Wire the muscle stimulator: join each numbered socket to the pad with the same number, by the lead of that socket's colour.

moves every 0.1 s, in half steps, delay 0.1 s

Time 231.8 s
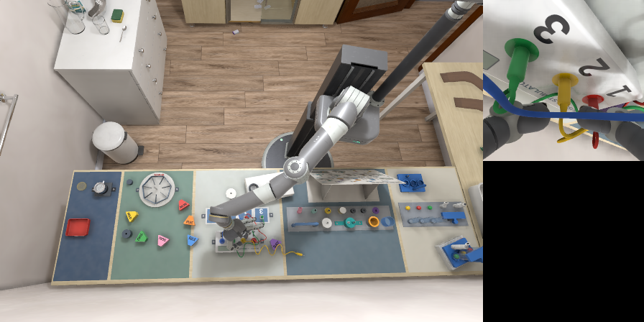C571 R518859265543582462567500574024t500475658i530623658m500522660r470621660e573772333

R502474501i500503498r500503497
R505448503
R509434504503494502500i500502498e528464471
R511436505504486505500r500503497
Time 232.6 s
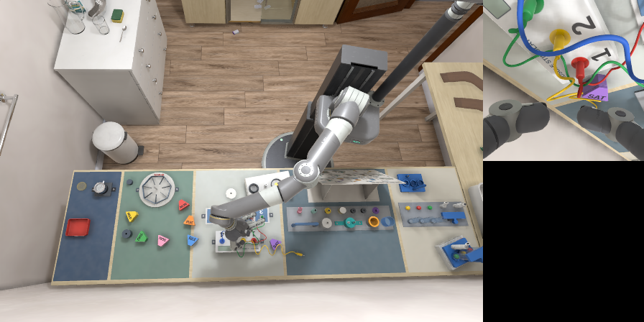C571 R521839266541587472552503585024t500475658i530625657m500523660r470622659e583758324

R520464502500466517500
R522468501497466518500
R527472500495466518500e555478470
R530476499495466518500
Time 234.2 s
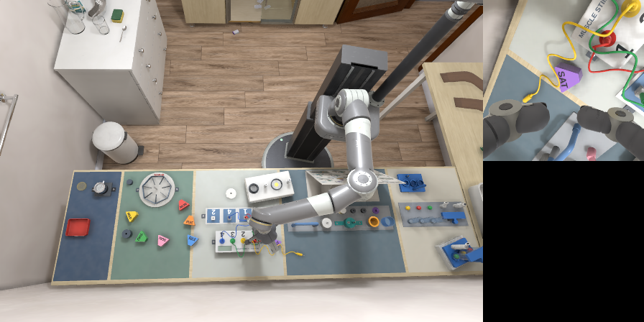C571 R547827265519595477447530580024t500475658i530625657m500523660r470622659e627737310

R533500499488466511500
R532502496488466511500e536488501
R532504496489466512500
R532504496489466512500
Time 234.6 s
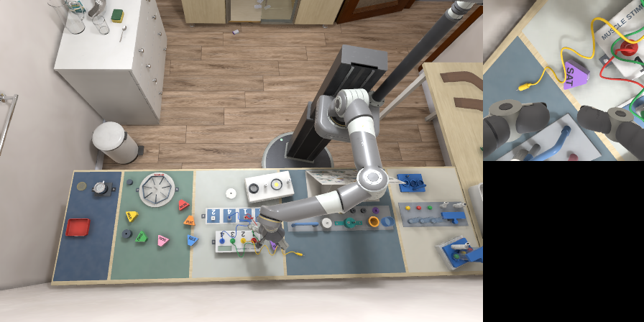C571 R554827264517594472426531560024t500475658i530625657m500523660r470622659e635734310

R531504497488468511500
R529504496486468512500
R531506495486466512500
R531508495488466511500
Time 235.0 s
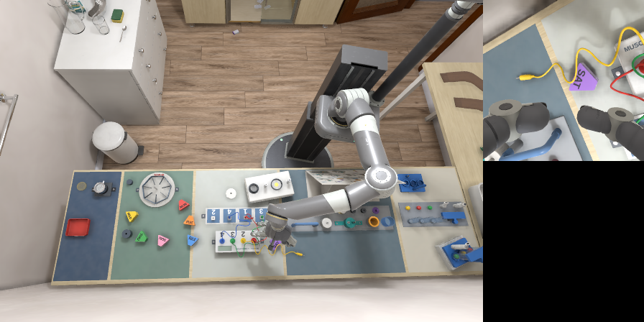C571 R561828263516593467411528535024t500475658i530625657m500523660r470622659e640730311

R528512495488468511500e520498502
R527514497486468512500
R527514497486466512500
R526516494485466511500
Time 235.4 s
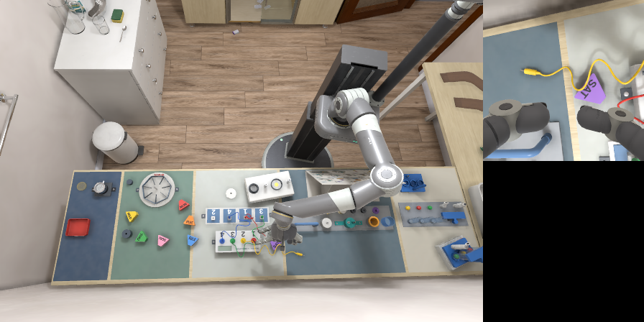C571 R568831262517591462403521509024t500475658i530625657m500523660r470622659e644728312

R521520495485468511500
R519522494483468510500
R519524494483468510500
R516526494481468509500e488510496
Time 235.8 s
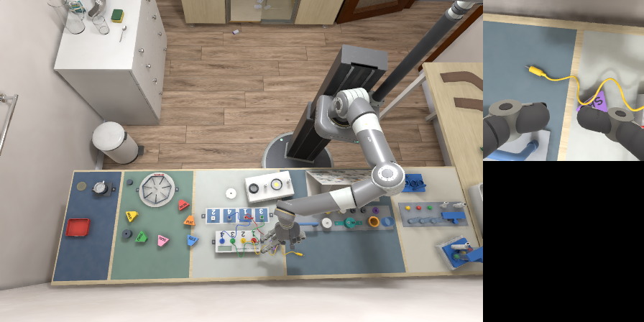C571 R572835260520587455403512481024t500475658i530625657m500523660r470622659e643728312

R516526494483468507500
R515528496483468507500
R513528495481468506500
R512528494479468505500
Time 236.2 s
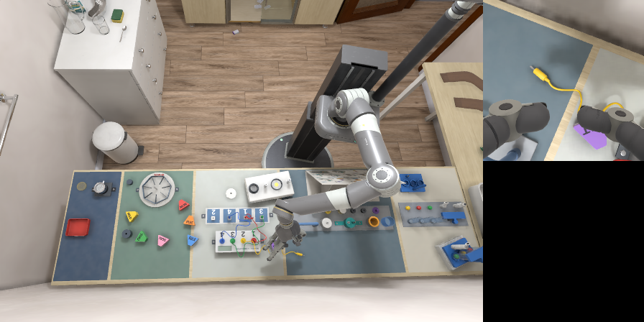C571 R576841259526582449410502457024t500475658i530625657m500523660r470622659e638730311

R512530494480468503500
R512532494480468501500e455530495
R512534494481468499500
R513536492481466499500
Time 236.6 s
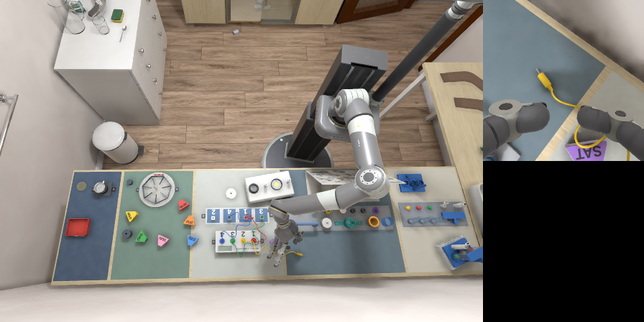C571 R580849257539574445425491434024t500475658i530625657m500523660r470622659e628736310

R512538494482466497500
R511542495483468496500
R508542496487472494500
R506538495490476493500
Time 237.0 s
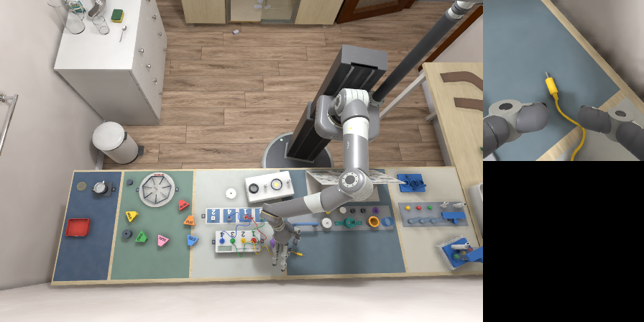C571 R582856256553567448441484421024t500475658i530625657m500523660r470622659e615745311

R505536496493484495500
R503532500e487536501
R502520501500498500500
hold
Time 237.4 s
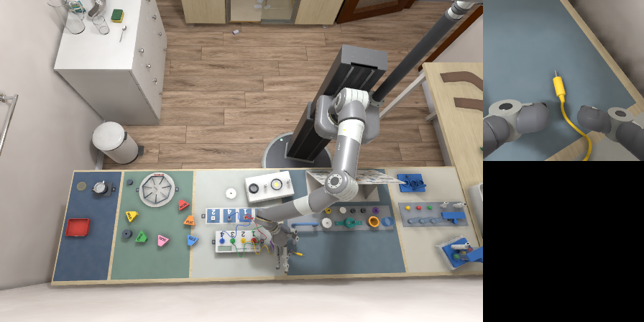C571 R583864255560563451449483416024t500475658i530625657m500523660r470622659e611753311

hold
hold
R525510478
R549520458
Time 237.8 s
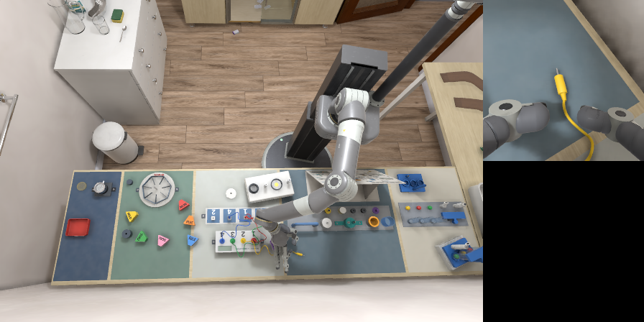C571 R585865254560563451449483415024t500475658i530625657m500523660r470622659e612753311

R548528460
R531530473
R516530487
R509526491e504524501
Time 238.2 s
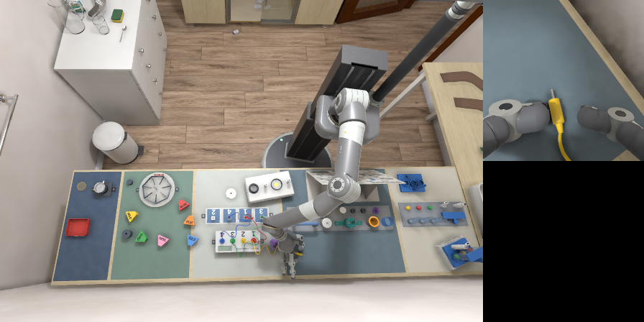C571 R593871247560563451450483415024t500475658i530625657m500523660r470622659e615758310

R505522496500502500500e507524500
R503518500e506512502
R502514501
R500510500
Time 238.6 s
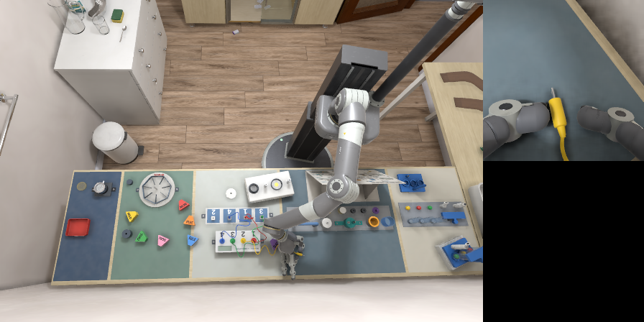C571 R594875247560563451449483416024t500475658i530625657m500523660r470622659e616762311

hold
R500504500499500502500
hold
hold
Rt500505500m500495500r500503498
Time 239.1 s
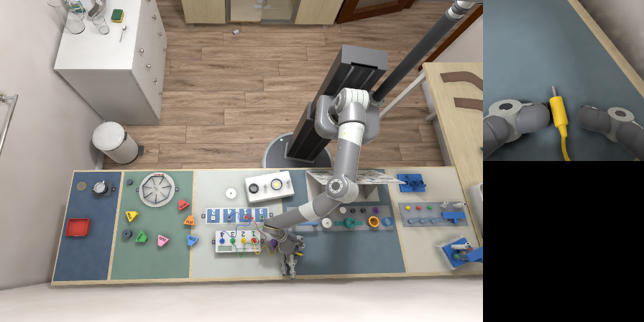C571 R594876247560563451449483416024t500475658i530625657m500523660r470622659e616762311

hold
Rm500495500
Rt500504500m500495500
Rm500495500
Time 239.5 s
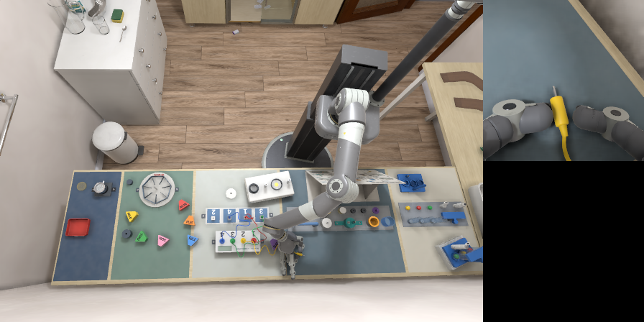C571 R594876247560564451449483416016t500479658i530625657m500518660r470624657e616762311

Rt500504500m500495500
Rt500504500m500495500
Rt500505500m500495500
Rt500501500m500498500
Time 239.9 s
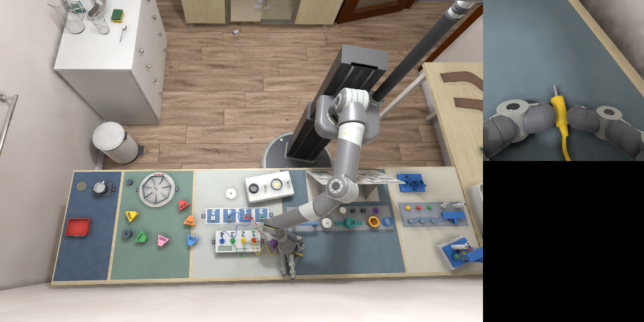C571 R594876247560564451449483416007t500482659i530625657m500512660r470625657e616762311

Rt500506496i500497503m500490494r500497503
Rt500512491i500493506m500480486r500493506
Rt500518488i500493506m500473480r500493506
R498496499i500492506r500492506
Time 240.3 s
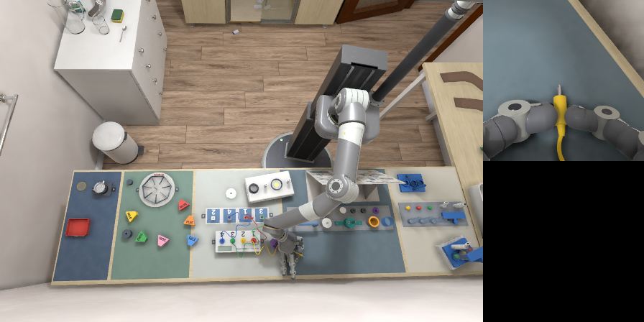C571 R594876247560563451449483416005t500482658i530621661m500511660r470620661e616762311

R498484499t500519488i500492506m500471480r500492506
R500468500t500518488i500492506m500474482r500492506
R502454501t500515490i500492505m500478486r500492505
R500458500t500512492i500492505m500484490r500492505
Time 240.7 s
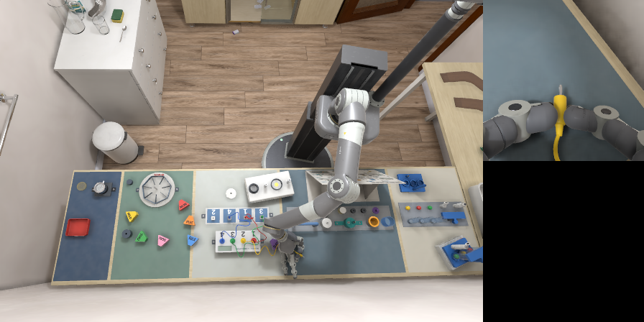C571 R593871247559563451449483416005t500482659i530611668m500510660r470611668e617757310

R500480500t500510493i500492505m500486492r500492505
Ri500492505r500492505
Rt500510494i500493504r500493504
Ri500496502r500496502
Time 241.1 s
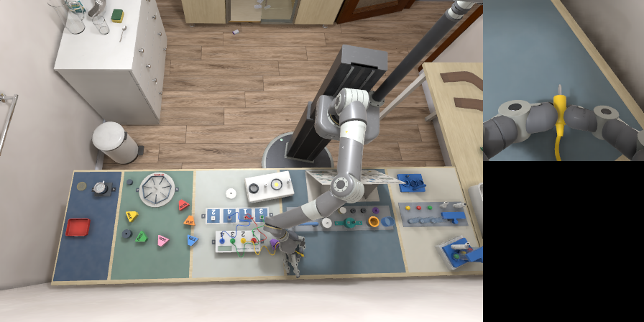C571 R593867247559563451449483416005t500482659i530601674m500510660r470601674e617754310

R496484502502506501500e517486497
R494454505505516503500e538452495
R490432508508526506500t500511493i500499500m500485491r500499500e549426496
R484426513511532505500e554424499
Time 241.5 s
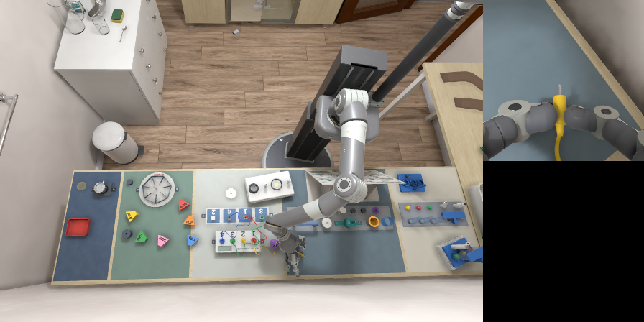C571 R592861247554566447442484420005t500482659i530598675m500510660r470598675e624745309

R475432514514534505500t500513492i500498500m500482489r500498500
R472440515518534503500t500515491i500497501m500479487r500497501
R475444514517534500500t500517489m500477484
R474446513517534500500t500518488m500474482
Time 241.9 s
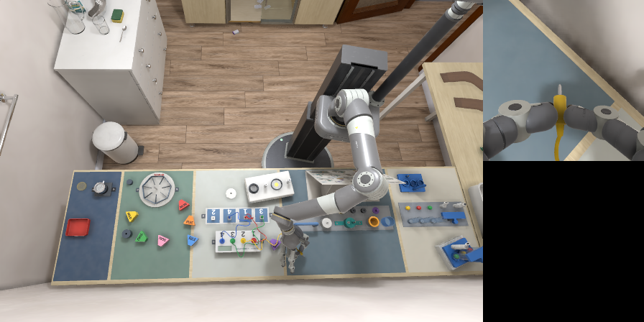C571 R587846251538573443424490436005t500482659i530595676m500510661r470595676e635731311

R472452515518534498500t500520486m500472479e545466509
R472456515518534495500
R471458514518534495500
R469460513518534495500
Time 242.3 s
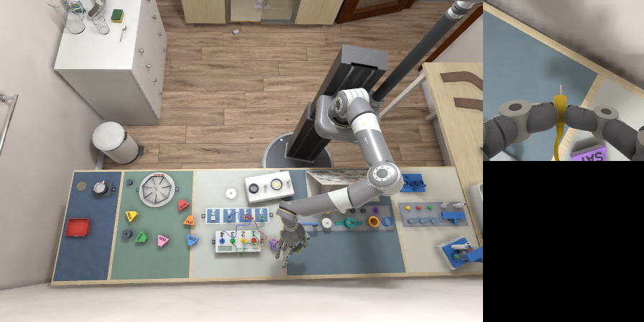C571 R580836254525580445409499458005t500483659i530595676m500511660r470594676e643724313

R469460513517534493500
R471464514516532491500
R468466514516532491500
R466466513517534490500e508494503
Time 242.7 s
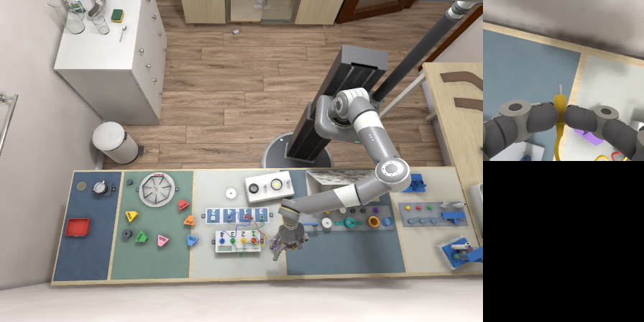C571 R573828257516585450402508483005t500483659i530595676m500511660r470594676e645720314

R466466513515534489500e503502500
R466470513514534488500e496500499
R464472514514534488500
R464472514514534488500
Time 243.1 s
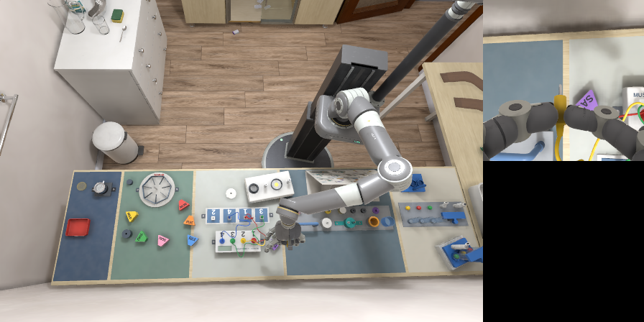C571 R566821260512589457402518510005t500483659i530595676m500511660r470594676e645720314

R462474515511534488500
R461476514509534487500
R460476516510534485500
R460478516510534485500
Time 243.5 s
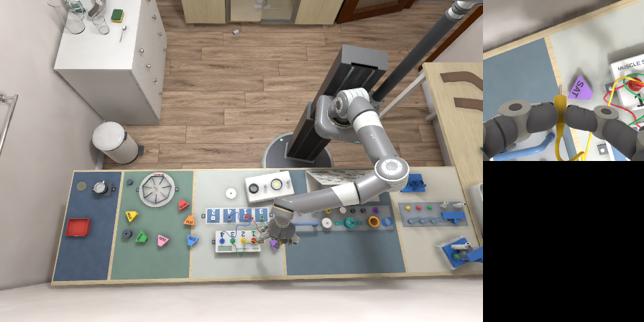C571 R557815263510592462411525537005t500483659i530595676m500511660r470594676e640719314

R459478517509534487500
R460480516509534487500e473512496
R460482516509534487500
R457484516508536486500
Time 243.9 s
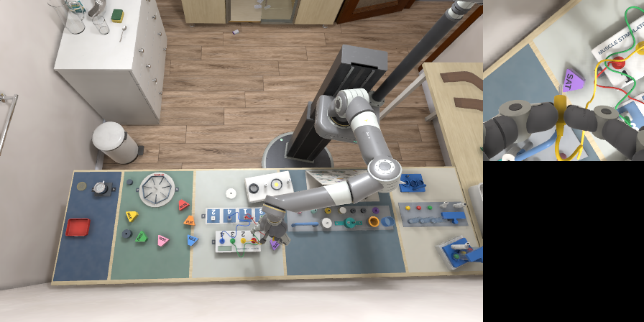C571 R548811267510593466427530561005t500483659i530595676m500511660r470594676e633721313

R456484518506536487500
R455486519506534487500
R456488518506534487500
R454490517506536487500
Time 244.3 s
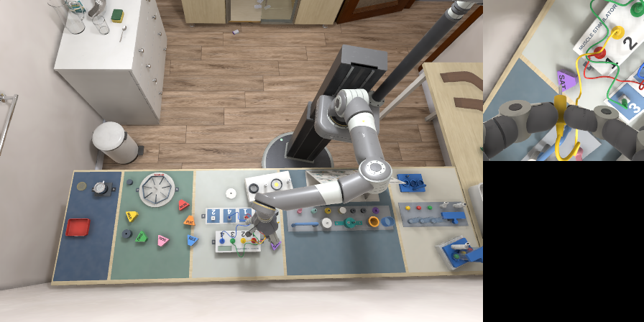C571 R539807271511594468449533580005t500483659i530595676m500511660r470594676e625723313

R453492518506536487500e457520499
R455496519506536487500
R455498519505534486500
R456500518506534485500
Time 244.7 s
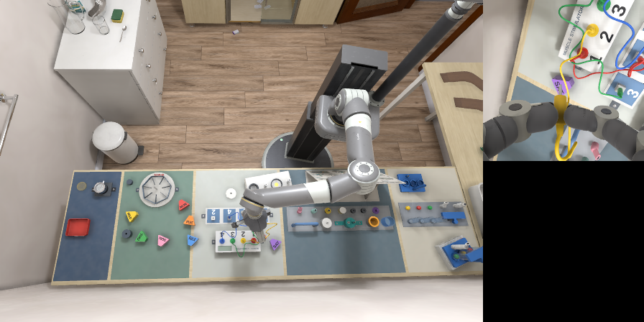C571 R529806275512595470477532592005t500483659i530595676m500511660r470594676e615726314

R455502519506536485500
R453504518505536486500
R453506518505534486500
R455510519506534485500e448530512
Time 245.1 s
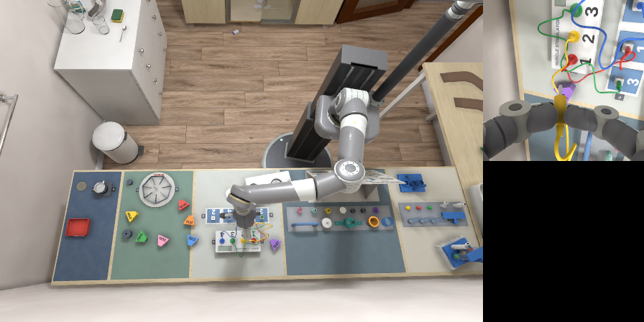C571 R519807279515594471506529596005t500483659i530595676m500511660r470594676e603730316

R455512519506534485500m500472480
R455514519503534485500
R455514519501534484500
R456516521503534482500
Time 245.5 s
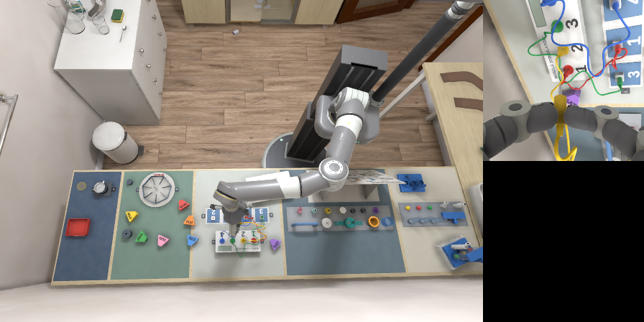C571 R509809283519594470534522591005t500483659i530595676m500511660r470594676e591736320

R456518518501536484500
R456520518500536483500
R457522519500534483500
R456526521499534484500
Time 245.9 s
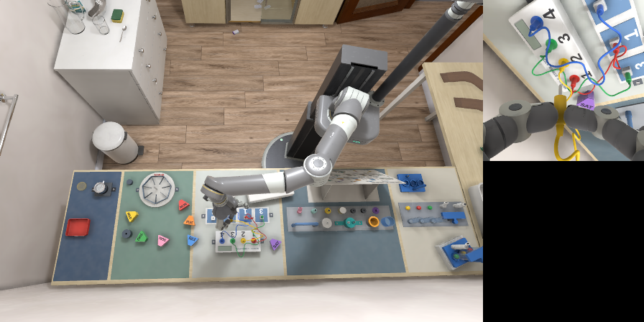C571 R499813287523591466560514579005t500483659i530595676m500511660r470594676e579742327

R459530517497534483500
R460532518495534482500e456536535
R460536518494534484500e463536532
R461542517493534485500e466538528
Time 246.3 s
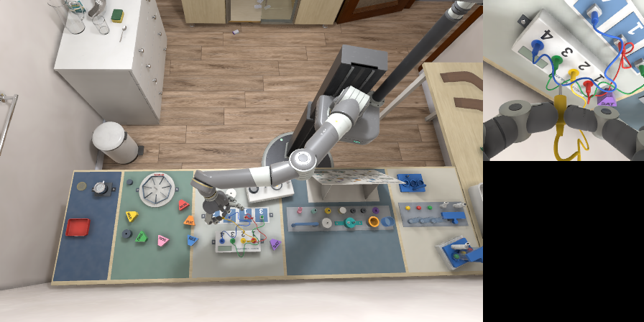C571 R490820291525587458580506560005t500483659i530595676m500511660r470594676e569750334

R465546515493534485500
R470554515490536486500
R474560513489536488500
R476566513490536490500
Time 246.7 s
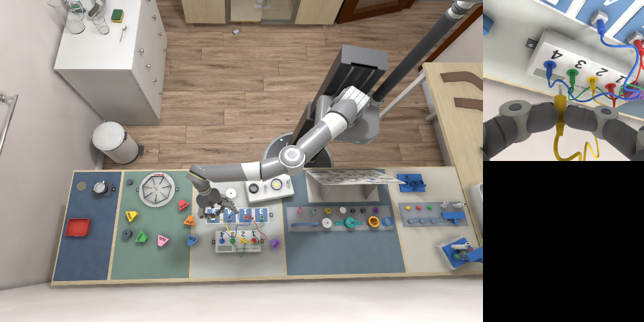C571 R482831294523582447593498537005t500483659i530595676m500511660r470594676e563757340

R481572509489536492500
R485580507486534495500e511542495
R491578506491526499500e511542495
R495570504497514500500e505536503
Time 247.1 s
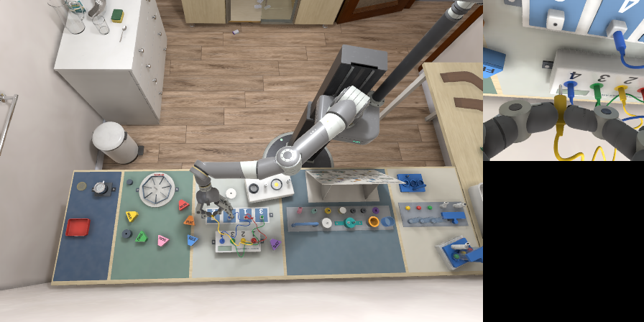C571 R478847296513575436599494513005t500483659i530595676m500511660r470594676e564766341

R497546500
R499522502
hold
Rt500517488i500498501m500477485r500498501
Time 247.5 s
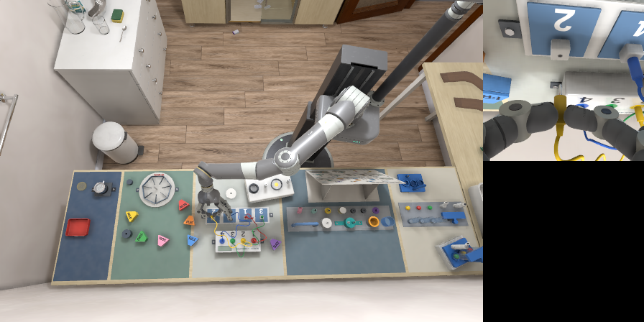C571 R477856296510575435599494509005t500483659i530595676m500511660r470594676e563769342

Rt500514490i500494502m500482489r500495502
Rt500511492i500495502m500487493
Ri500499500r500499500
Ri500509496r500509496
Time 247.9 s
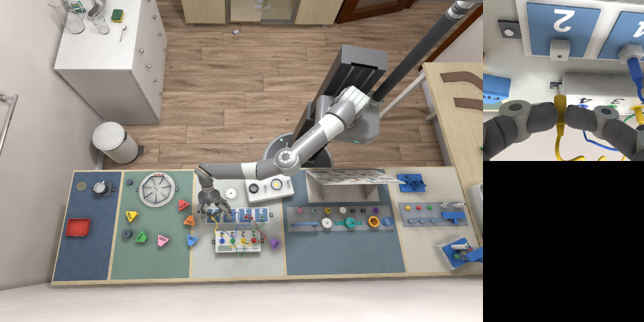C571 R478856296510575435599495509005t500483659i530590678m500511661r470590678e563769342

Ri500518491r500518491
Rt500509494i500517491r500517491
Ri500517490r500517490
Ri500516489r500516489
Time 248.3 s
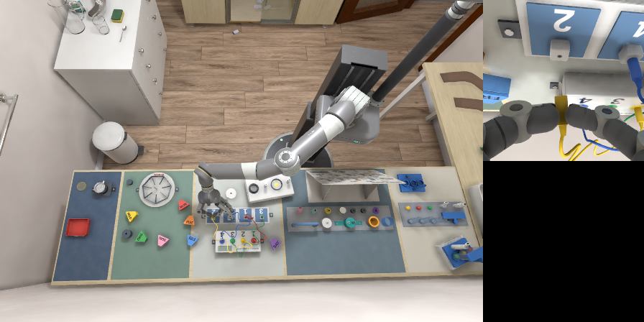C571 R478856296510575435599495509005t500484657i530607669m500512662r470607669e563769342

Rt500509495i500514490m500485490r500514489
Rt500508495i500511491r500511491
hold
hold
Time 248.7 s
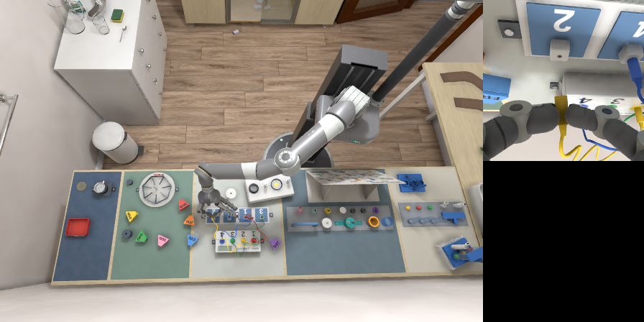C571 R478856296510575435599495509005t500484657i530624657m500512662r470625657e563769342

hold
hold
R500472500504500501500
R500444500512500501500
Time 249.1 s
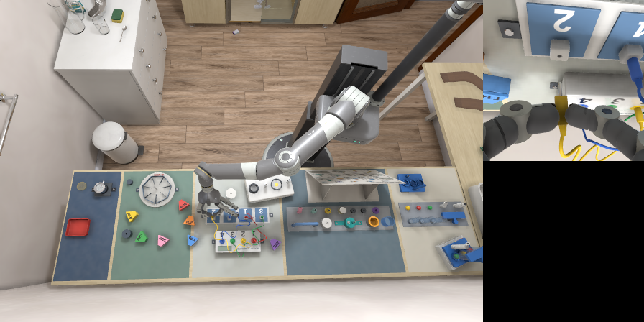C571 R477854296510576436599495509005t500484657i530626656m500512662r470626655e564768341

R500418500522498501500e520458472
R500408503529498501500
R499402504533498501500
R499406509536496501500
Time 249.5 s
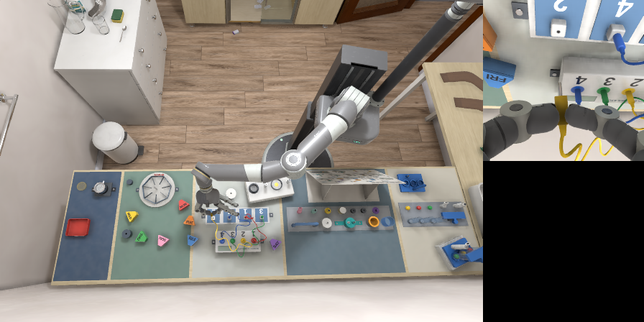C571 R477835297510587452599494509005t500484657i530626656m500512662r470626655e568757335

R497412515538496502500
R495418521538498502500
R495426528539496500500e487476515
R495434535538492502500e479482519
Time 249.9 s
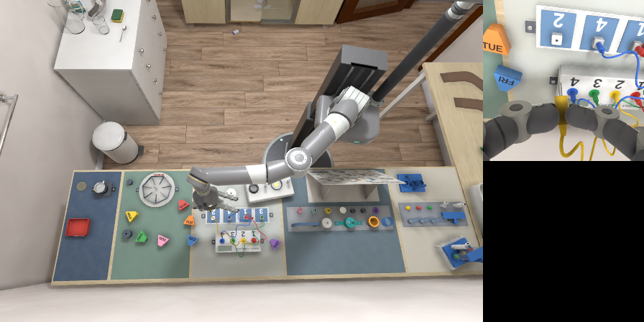C571 R477817302509597478599493509005t500484657i530626656m500512662r470626655e568749335

R494448540535484502500e477482523
R493458541530478502500e477484526
R492476546528474502500
R494494547527472504500
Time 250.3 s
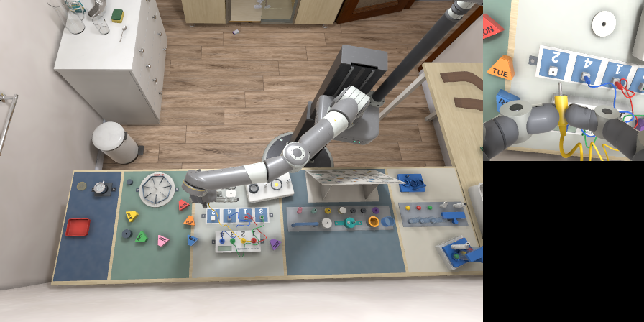C571 R475808312508600502597492522005t500484657i530626656m500512662r470626655e564746340

R496512544525472506500
R499526536523470506500
R498536530521470508500
R499538526520468509500
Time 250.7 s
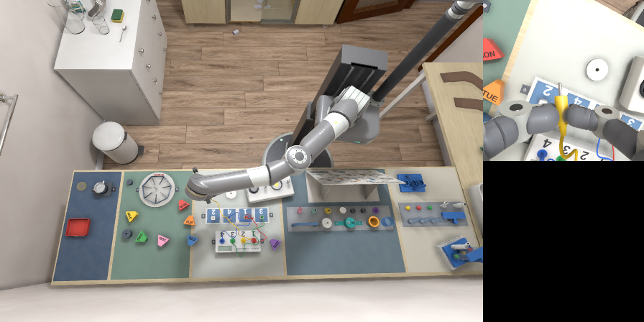C571 R474813321501598520590491542005t500484657i530626656m500512662r470626655e568750335

R498542523519468511500
R501542520518468510500
R502544518516466509500e550546464
R501546516515466510500
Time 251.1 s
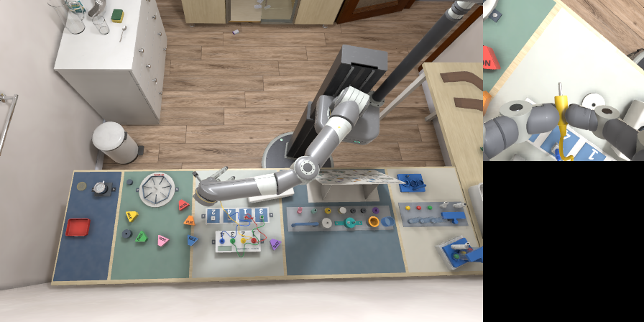C571 R473822326487594531577490562005t500484657i530626656m500512662r470626655e579758326

R501546513514466512500
R502546511511466512500
R502548514509466511500
R502548511509464511500
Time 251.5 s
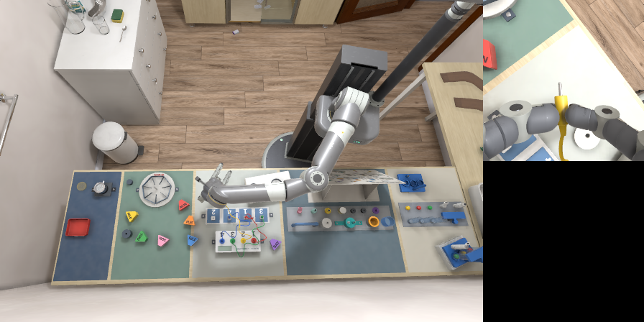C571 R473832329471590533559490580005t500484657i530626656m500512662r470626655e591767320

R503550510506464509500e555544485
R503554510504464508500
R500556510501462506500
R500558510499462502500
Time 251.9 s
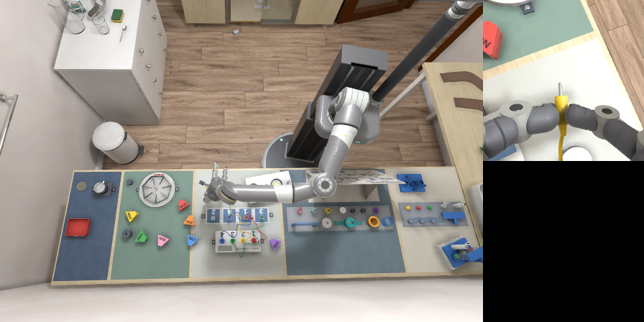C571 R473844331458587526535489593005t500484657i530626656m500512662r470626655e601775317

R500562510500464500500
R501566508500464500500e510524502
R501570506500464500500e508528506
R501572506499466502500e501528508
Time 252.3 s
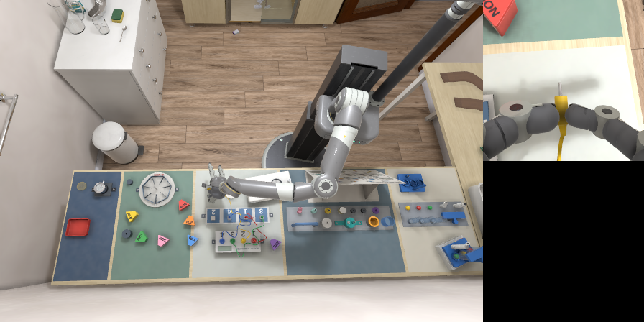C571 R473858333452587513508489599005t500484657i530626656m500512662r470626655e603780318

R501568506499472502500e498528510
R500562503500480500500e494530513
R500552500500490500500
R501540498
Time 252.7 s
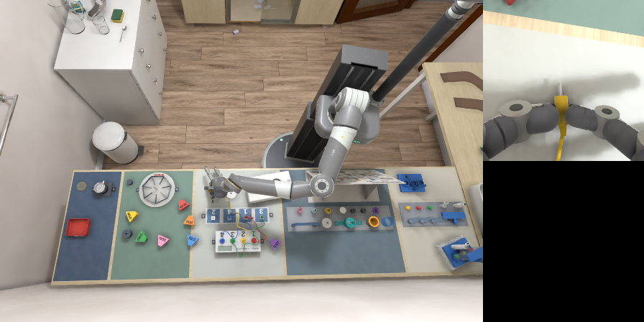C571 R473872333451587506492489599005t500484657i530626656m500512662r470626655e602786320

R502522501
hold
R500500500
hold
hold
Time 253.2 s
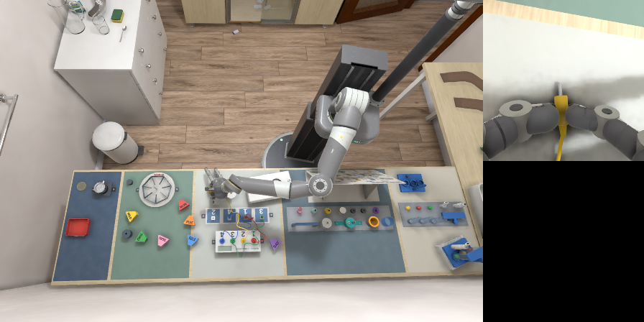C571 R473875333450587506492489599005t500484657i530626656m500512662r470626655e602787321

hold
R501478498500502497500
R500460497499504494500
R497454493495512487500
R497458493492520480500e459456503
